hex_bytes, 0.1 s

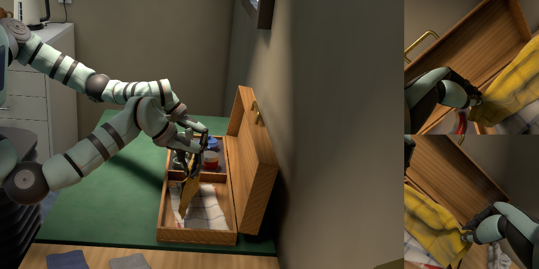R 14 533 991, 14 99 9, 99 -14 1, 0, tips 13 30 106, 19 42 105, 2 42 106. L 30 567 1171, 12 98 -18, -99 12 0, 0, tips 14 -33 106, 20 -42 105, 4 -40 106. Base. Camera 1483, 3 40 92, 100 -8 0

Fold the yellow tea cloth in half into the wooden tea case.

7FC8067D58057E4818FFF80080080080080080080080080081081578B80C7D380FFFF800800800800800800800800800800800800
